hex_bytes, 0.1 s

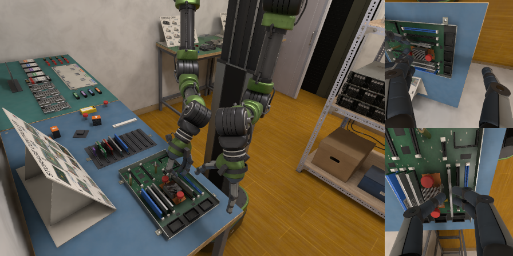R -5 628 619, 1 100 -5, 76 2 65, 11, tips 0 -15 145, 12 14 147, -12 14 146. L 108 557 489, -27 96 12, 59 26 -77, 126, tips 0 75 145, 12 -74 146, -12 -74 146. Base. Camera 702, 4 57 82, 100 -7 0

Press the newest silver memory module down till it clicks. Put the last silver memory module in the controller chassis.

9177B67CD7F180B800E8880080080080080080080080080080774A867800800800011800800800800800800800800800800800800
